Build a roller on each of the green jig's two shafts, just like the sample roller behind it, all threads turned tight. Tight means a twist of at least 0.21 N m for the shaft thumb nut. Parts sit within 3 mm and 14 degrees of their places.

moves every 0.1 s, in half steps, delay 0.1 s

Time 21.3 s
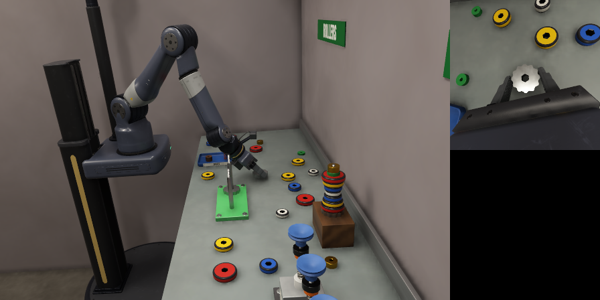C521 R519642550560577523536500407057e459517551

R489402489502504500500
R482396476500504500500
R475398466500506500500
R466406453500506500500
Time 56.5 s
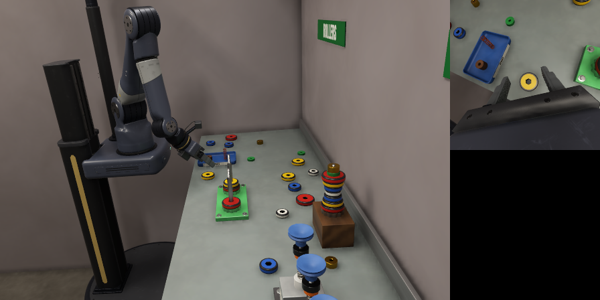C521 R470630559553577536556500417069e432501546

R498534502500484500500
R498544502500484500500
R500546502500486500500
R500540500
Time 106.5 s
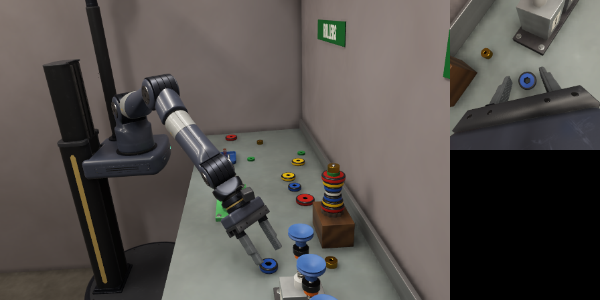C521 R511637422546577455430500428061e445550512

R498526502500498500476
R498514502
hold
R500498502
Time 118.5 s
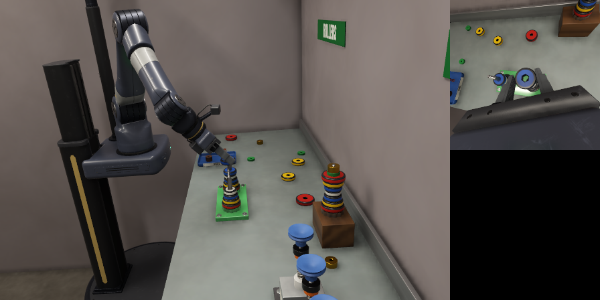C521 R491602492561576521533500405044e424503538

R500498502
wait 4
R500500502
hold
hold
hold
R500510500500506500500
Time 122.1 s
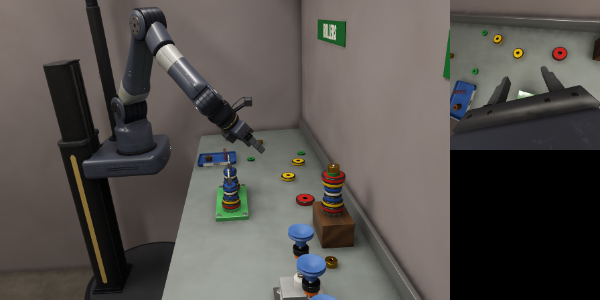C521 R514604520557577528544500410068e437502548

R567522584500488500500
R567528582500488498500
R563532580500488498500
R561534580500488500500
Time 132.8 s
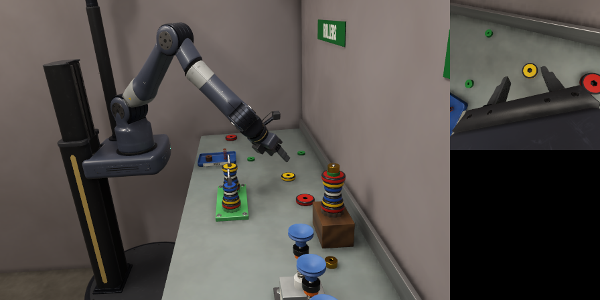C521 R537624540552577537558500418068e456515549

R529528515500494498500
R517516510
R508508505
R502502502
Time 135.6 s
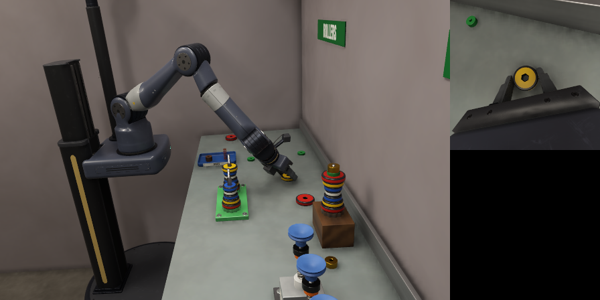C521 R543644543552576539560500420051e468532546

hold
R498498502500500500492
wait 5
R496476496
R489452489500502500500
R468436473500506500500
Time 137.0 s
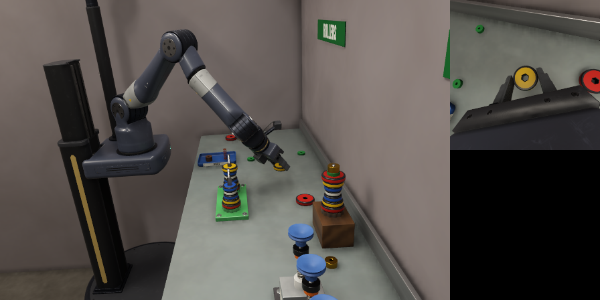C521 R534628534554576535555500417051e457519545

R435434440500512502500
R433438438500512502500
R433442436500512500500
R430448431500512500500
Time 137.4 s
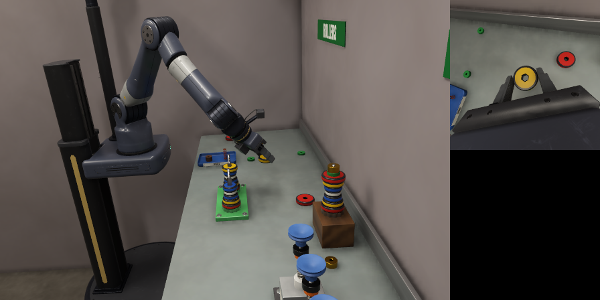C521 R521614521557577530547500412051e443508544

R426456431500512500500
R426468431500510500500
R426474429500510500500
R434480434500510502500
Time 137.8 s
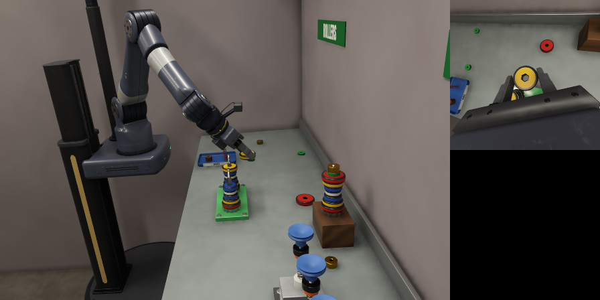C521 R505604505560576525539500408051e431503542

R441486443500510502500
R459498462500506500500
R478506480498504500500
R491506491
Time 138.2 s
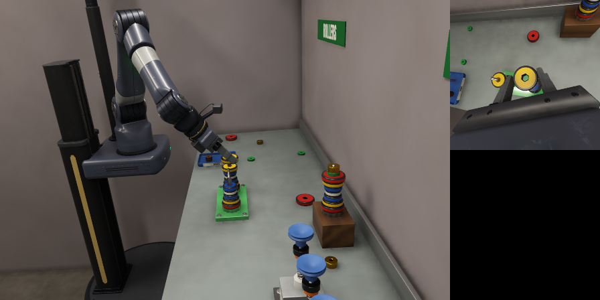C521 R492601493561576522533500406051e425502538

hold
hold
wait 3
R502500502
hold
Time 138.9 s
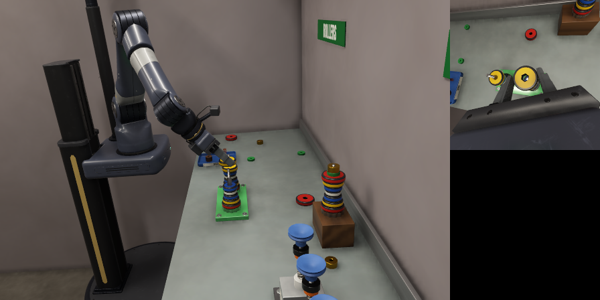C521 R491602492561577521532500405051e424503538

hold
hold
R498512500
R498528500
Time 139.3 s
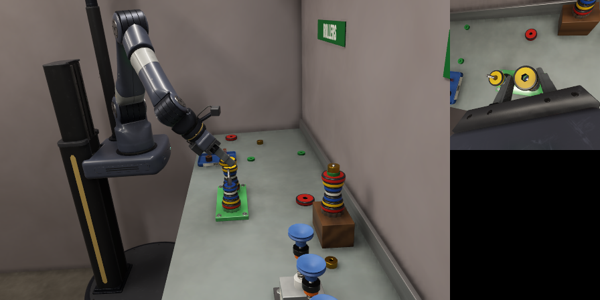C521 R491602492561577520532500405051e425503538

R498534500
R498532502
R498532502
R500534500
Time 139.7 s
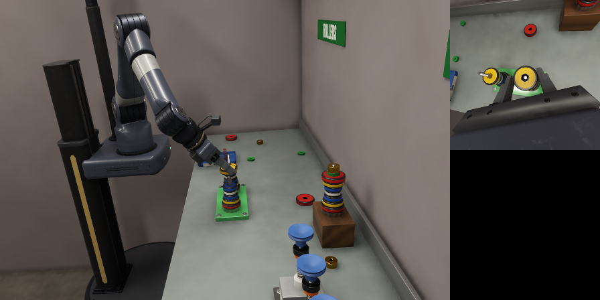C521 R491610492561577521532500405051e426505534

R500532500
R500530502
R500526502
R500522502500500500513
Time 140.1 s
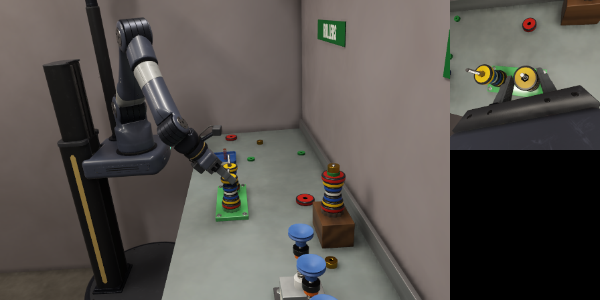C521 R491617492561577520532500405051e428509531

R500510502
hold
hold
R498500500
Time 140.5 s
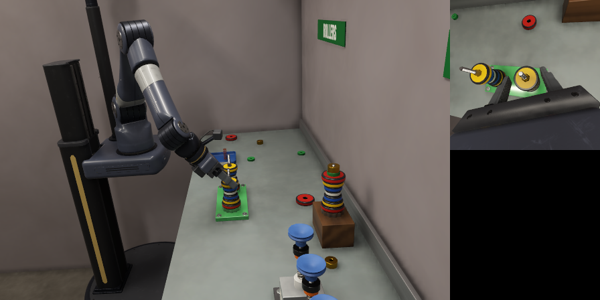C521 R491619492561577521532500405064e429510530

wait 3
R502474502
R508450503
R532440507500498500500
R559446509
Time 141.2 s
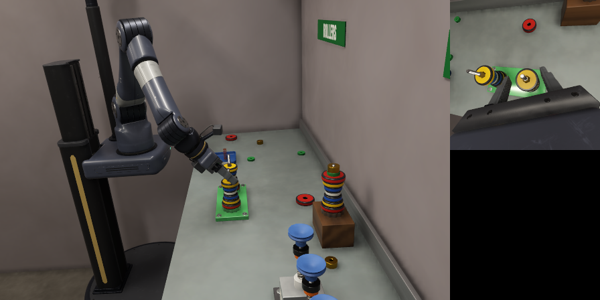C521 R492614492561577520532500405064e428508532

R585466512500498500500
R597494515500496500512
R603518515500496498500
R601530513500496498500
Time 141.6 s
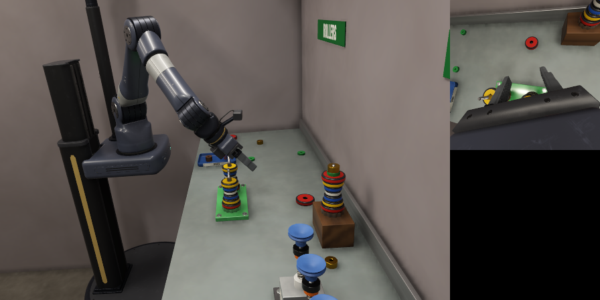C521 R509607494560577522534500406067e435509535

R597540513500496498500
R591546512500496500500
R587552512500496500500
R583554511
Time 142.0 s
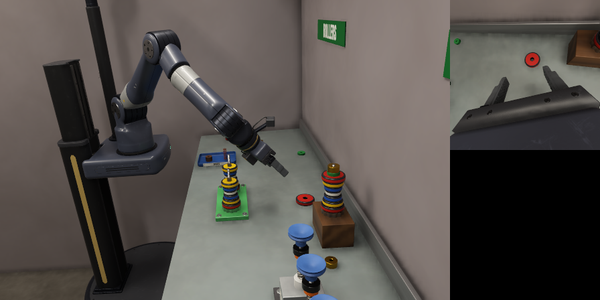C521 R531616497559577524538501407076e449521533

R569550510498498498500
R556542507
R538530505500498498500
R522518504
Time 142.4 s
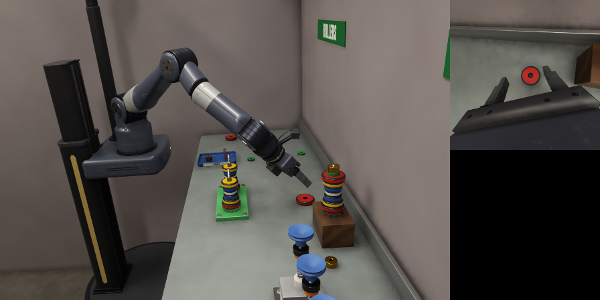C521 R545626499559577525540500408076e459535531

R510508501
R504502500
hold
hold
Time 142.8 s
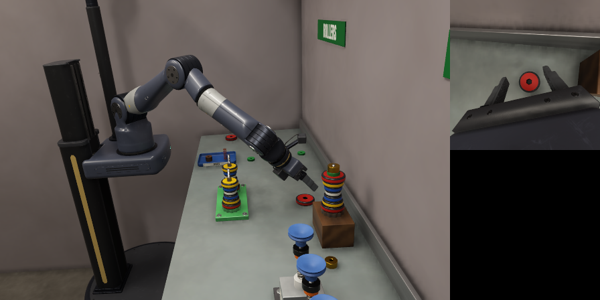C521 R550630499559576526540500408076e461539531

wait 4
R496498500
hold
hold
hold
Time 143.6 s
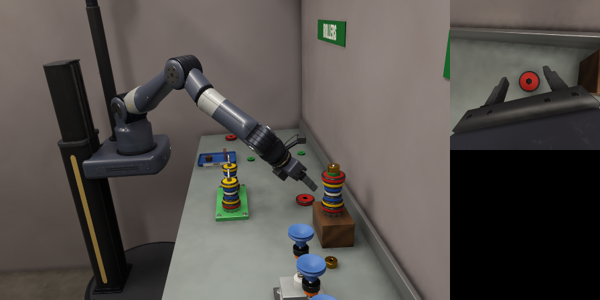C521 R550630499559576526540500408076e461539531

R498518502
R498540500
R498548500
R498544500
R498536500
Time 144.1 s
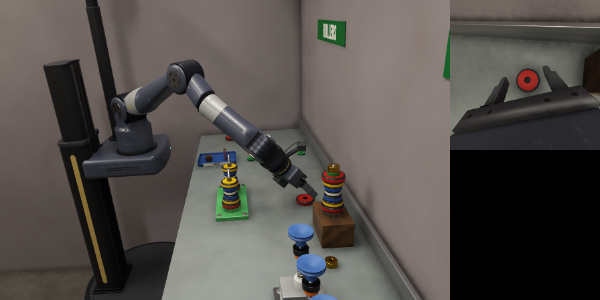C521 R550637499559576526540500408076e463543530

R498526500500500500476
R500512500
R498504502
R498500502
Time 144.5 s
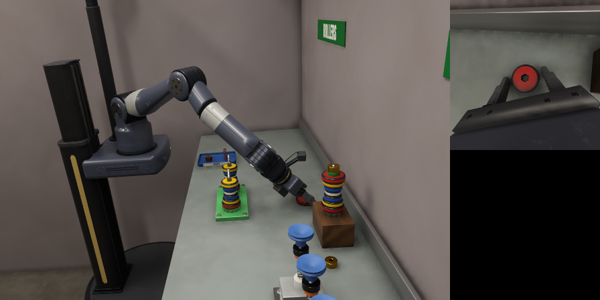C521 R550644499559577526540500408064e464548529

hold
hold
R500498502500500500493
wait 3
R494476501
R486454505
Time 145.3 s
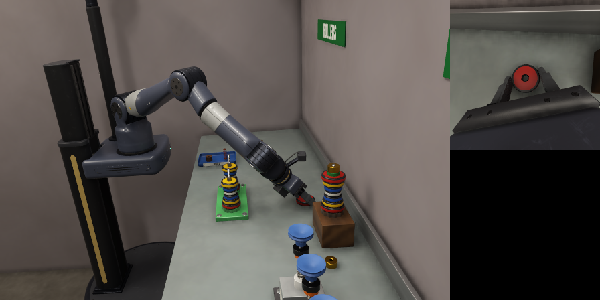C521 R550643499559577526540500408058e464548529

R461442513
R438440523500502500500
R425436527500504500500
R419436529
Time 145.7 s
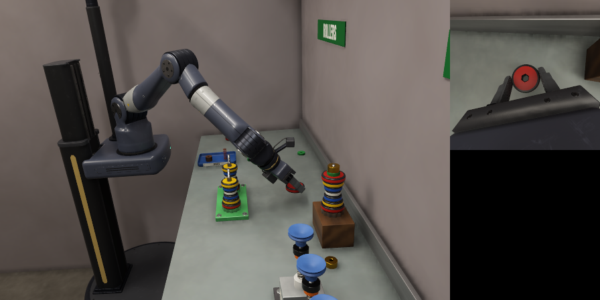C521 R540631502559576525539500408058e458534531

R419436529500502500500
R421436529500502500500
R421438529500502502500
R421438529
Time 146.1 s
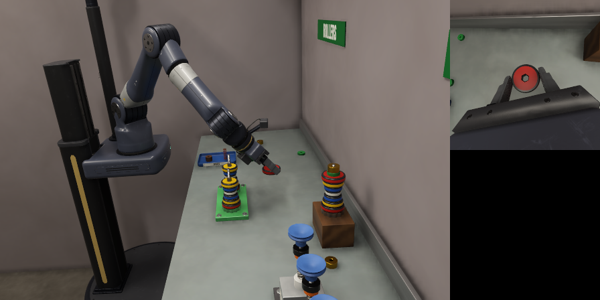C521 R523617508560576523537499407058e446515538

R419436529500502500500
R419436527500504500500
R421438527
R423444527502502500500
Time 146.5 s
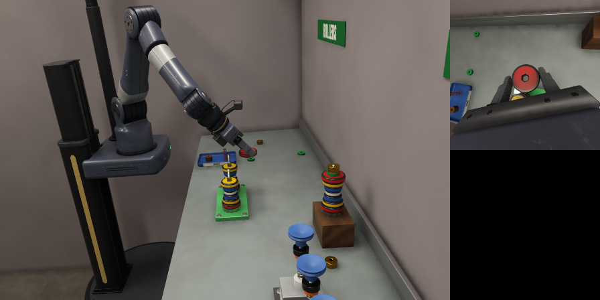C521 R506603515561577521534499406058e432500547

R432470524
R446502519500502502500
R469520509
R490524503
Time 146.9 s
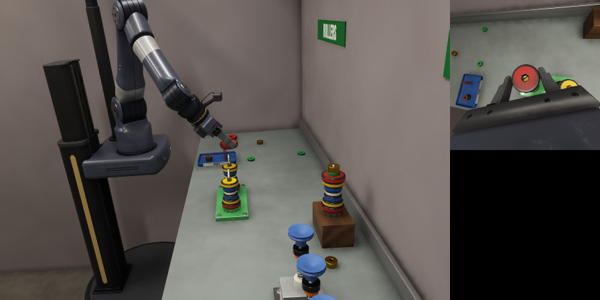C521 R492599520561577521533500405058e422493555

R500516500
hold
hold
hold
hold
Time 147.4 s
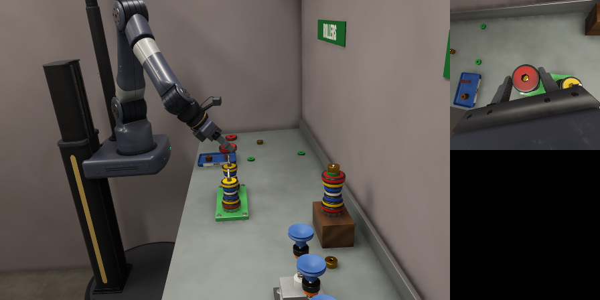C521 R492602519560577521533500405058e422494553

hold
R500500500
hold
R500500500
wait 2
R500512500500496498500
R498524500500494498500
R498532500500496500500
R498532502
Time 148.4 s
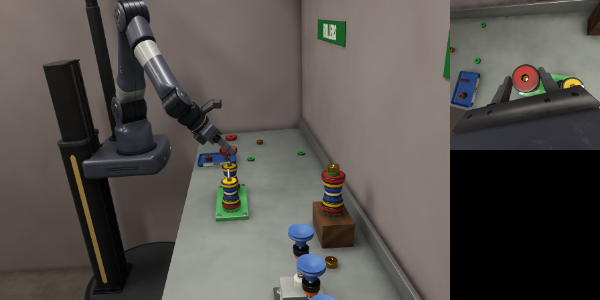C521 R492605519561576522535500406058e424495551

R500534502
R500534500
R500530500
R498522500500500500513
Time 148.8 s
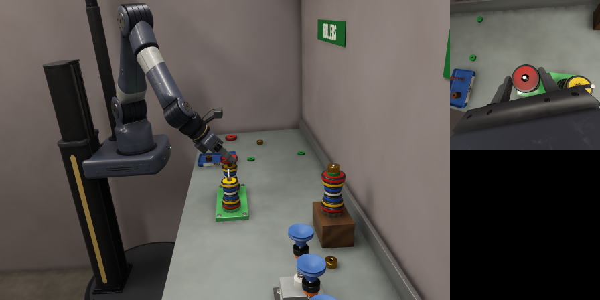C521 R492612519560577523535500406058e427498546

R500512500
hold
hold
hold
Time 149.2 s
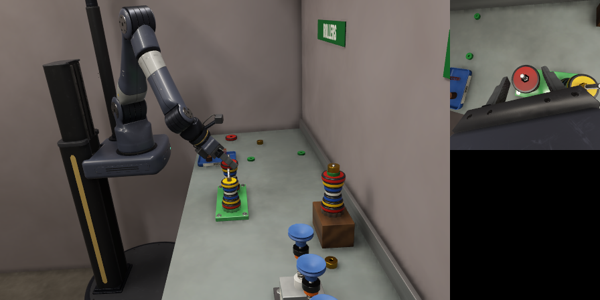C521 R492616519560577523536500407071e429500544

hold
R498476502500496500500
R497450508500494500500
R498430526500488500500
R500426546500484500500
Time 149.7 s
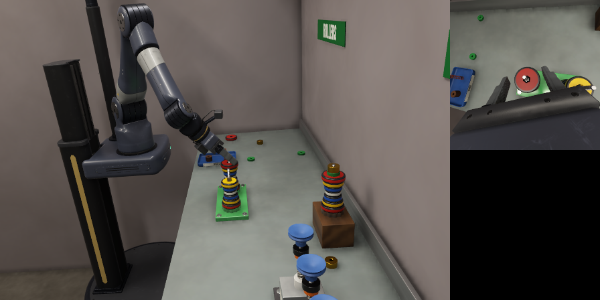C521 R492612520560577524537500407071e426498547

R499448574500480500500
R499482600500476500505
R502506609500476500500
R503520607502480500500
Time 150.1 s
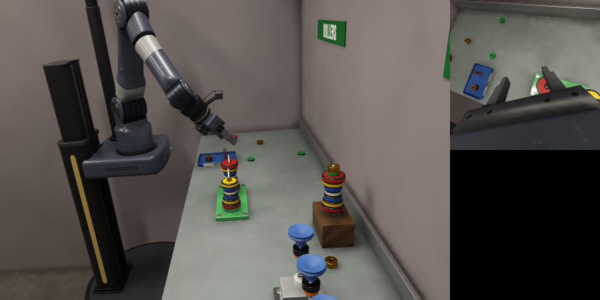C521 R492600535555577532551500414073e422492559

R501524606502480500500
R500524608500478500500
R500524608500478498500
R501526606502480498500
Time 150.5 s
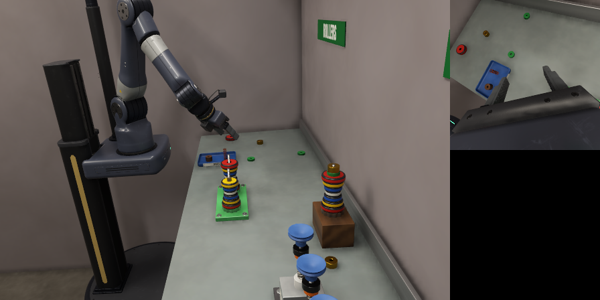C521 R493605559549577541564500423076e424491565

R499526604502480500500
R499524604500480500500
R501522604500480500500
R500524608502478500500
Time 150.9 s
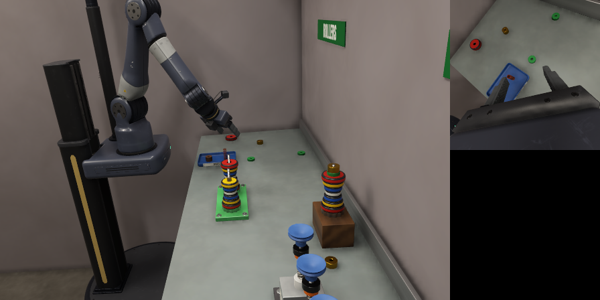C521 R493610582543577548575500434076e430491571

R501524606502478500500
R501524606500480500500
R499524606500480498500
R499522604502480498500
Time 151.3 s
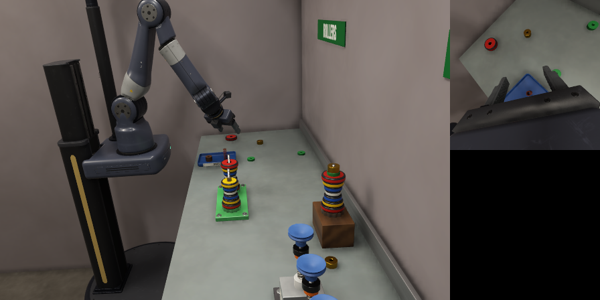C521 R493615603535577553584500445076e438494580

R501522604502480500500
R501522604502480500500
R501524604502480500500
R501524604502480500500
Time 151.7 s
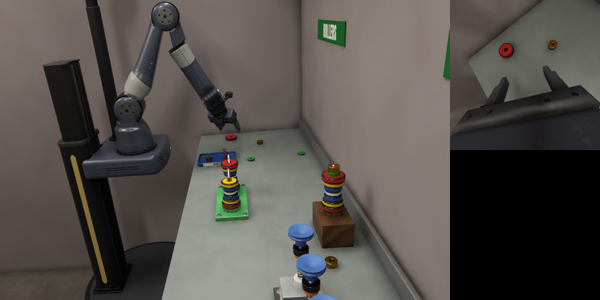C521 R493622629525577559592500460076e446498591

R501522604500480498500
R499520600500480498500
R498518586502482500500
R500514568502486500500
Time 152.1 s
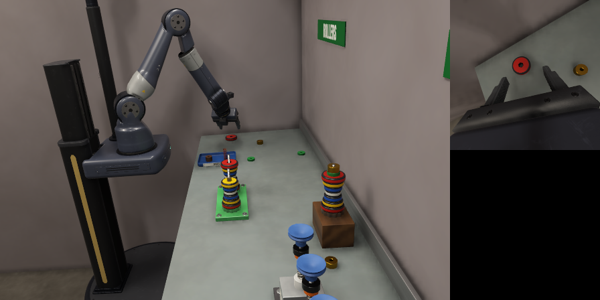C521 R493627652516577562597499475076e451504605

R500510546500490500500
R499504528500494500500
R499502514
R500500504
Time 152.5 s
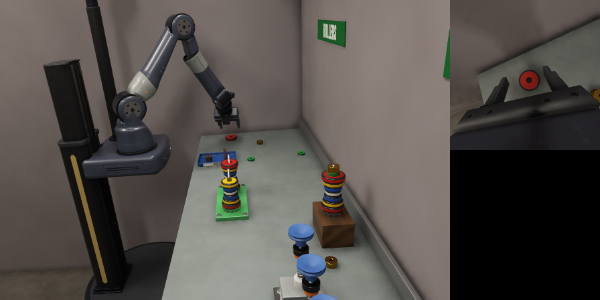C521 R493630664511577563599500483076e454508611

R500498500
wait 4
R498498498
R498498496
hold
